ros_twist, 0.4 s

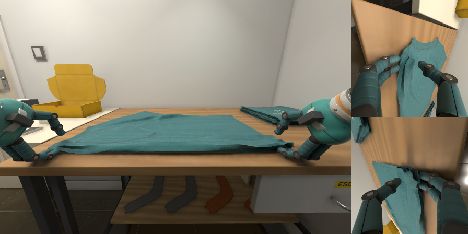R 504 -296 33, 71 0 -70, -70 6 -71, 36, tips 0 -26 146, 12 28 146, -12 26 147. L 498 324 33, 71 0 -71, 71 -1 71, 38, tips 0 27 145, 12 -29 146, -12 -29 146. Base. Head 0 15. Camera 192 0 182, 97 0 -26, 0 -100 0

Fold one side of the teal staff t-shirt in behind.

right_twist: {linear: {x: -0.003, y: 0.001, z: 0.008}, angular: {x: 0.00, y: 0.00, z: 0.00}}
right_gripper: {position: 0.050}
right_thumb: {thumb_x: 0.000, thumb_y: -0.009, thumb_z: 0.000}
right_index: {index_x: 0.000, index_y: 0.013, index_z: 0.002}
right_middle: {middle_x: 0.000, middle_y: 0.006, middle_z: 0.000}
left_twist: {linear: {x: -0.001, y: -0.001, z: 0.006}, angular: {x: 0.00, y: 0.00, z: 0.00}}
left_gripper: {position: 0.053}
left_thumb: {thumb_x: 0.000, thumb_y: 0.007, thumb_z: 0.000}
left_index: {index_x: 0.000, index_y: -0.009, index_z: -0.001}
left_middle: {middle_x: 0.000, middle_y: -0.008, middle_z: -0.001}
cmd_vel: {linear: {x: 0.000, y: 0.000}, angular: {z: 0.000}}
head: {pan: 0.00, tilt: 0.00}
